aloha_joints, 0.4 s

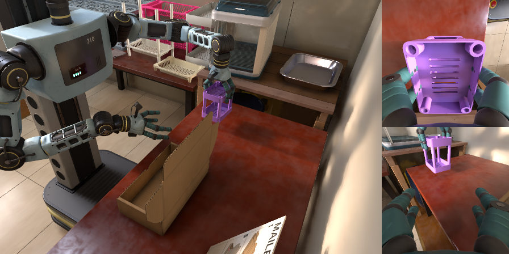R joints -9 20 -47 125 14 -32 83, 360 95 701, 55 78 -31, 82 -57 0, 104, tips 19 -60 131, 19 60 131, -19 60 131, -19 -60 131. L joints 60 63 -56 97 77 -98 24, 485 346 749, 1 0 -100, -100 10 -1, 81, tips 19 47 131, 19 -50 131, -19 -49 131, -19 48 131. Torso joints 502. Base. Camera 868 -600 1352, -38 70 -61, 87 49 2
[1.051, 1.091, -0.976, 1.691, 1.347, -1.713, 0.416, 0.72, 0.019, 0.047, 0.131, 0.019, -0.050, 0.131, -0.019, -0.049, 0.131, -0.019, 0.048, 0.131, -0.164, 0.350, -0.815, 2.178, 0.237, -0.557, 1.446, 0.93, 0.019, -0.060, 0.131, 0.019, 0.060, 0.131, -0.019, 0.060, 0.131, -0.019, -0.060, 0.131, 0.502, 0.000, 0.000, 0.000]

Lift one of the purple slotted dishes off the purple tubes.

[1.081, 1.012, -1.038, 1.862, 1.360, -1.742, 0.300, 0.59, 0.019, 0.012, 0.125, 0.019, 0.006, 0.117, -0.019, 0.006, 0.117, -0.019, -0.006, 0.117, -0.163, 0.349, -0.814, 2.182, 0.236, -0.562, 1.447, 0.93, 0.019, -0.060, 0.131, 0.019, 0.060, 0.131, -0.019, 0.060, 0.131, -0.019, -0.060, 0.131, 0.501, 0.000, 0.000, 0.000]
